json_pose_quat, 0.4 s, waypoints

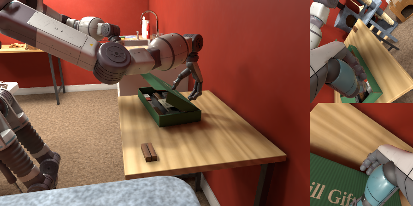R 791 13 99, -56 1 -83, 83 -4 -56, 84, tips 21 5 153, 30 111 154, 6 109 153. L 519 242 164, 40 0 -92, 0 100 0, 3, tips 22 -45 153, 30 -69 155, 5 -67 155. Base. Camera 459 -1064 502, 16 91 -38, 98 -17 -1
{"right": {"position": [0.791, 0.013, 0.099], "rotation": [0.206, -0.690, -0.663, 0.206], "gripper": 0.084, "thumb": [0.021, 0.005, 0.153], "index": [0.030, 0.111, 0.154], "middle": [0.006, 0.109, 0.153]}, "left": {"position": [0.519, 0.242, 0.164], "rotation": [0.204, 0.000, 0.979, 0.001], "gripper": 0.003, "thumb": [0.022, -0.045, 0.153], "index": [0.030, -0.069, 0.155], "middle": [0.005, -0.067, 0.155]}, "base": [0.000, 0.000, 0.000]}

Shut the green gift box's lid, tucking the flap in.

{"right": {"position": [0.785, 0.011, 0.079], "rotation": [0.230, -0.685, -0.656, 0.218], "gripper": 0.098, "thumb": [0.021, 0.004, 0.153], "middle": [0.006, 0.135, 0.155]}, "left": {"position": [0.526, 0.148, 0.180], "rotation": [-0.062, -0.001, 0.998, -0.001], "gripper": 0.000, "thumb": [0.022, -0.051, 0.153], "index": [0.030, -0.064, 0.155], "middle": [0.006, -0.065, 0.155]}}
